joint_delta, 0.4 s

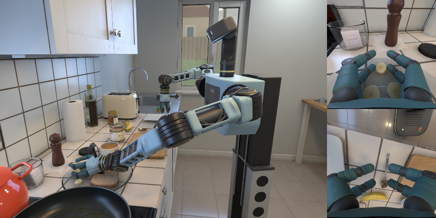R joints 66 116 -68 135 -83 82 110, 282 -419 113, 0 0 -100, 0 100 0, 24, tips 19 -20 109, 19 20 109, -19 20 109, -19 -20 109. L joints 82 21 -124 69 -31 -32 -131, 713 67 32, 89 -37 -25, -38 -92 0, 22, tips 19 19 131, 19 -19 131, -19 -22 131, -19 21 131. Torso joints 747. Base. Camera 428 892 489, -10 -96 -25, -99 11 0

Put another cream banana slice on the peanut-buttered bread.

R500500500500500500500501t500500500i500500500m500501500r500500500 L521510496525523499483501t500501500i500500499m500502500r500499500 B500500500
